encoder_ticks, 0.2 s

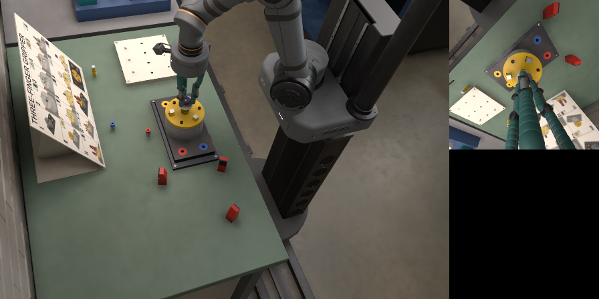R joints -49 86 15 126 -11 45 128, 390 -49 159, 1 0 -100, -6 100 0, 26. Torso joints 808. Base. Camera 680 738 1138, -29 -49 -82, -93 33 12
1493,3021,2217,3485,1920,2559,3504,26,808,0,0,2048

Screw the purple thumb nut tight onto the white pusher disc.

1491,3022,2217,3484,1920,2560,3542,17,808,0,0,2048
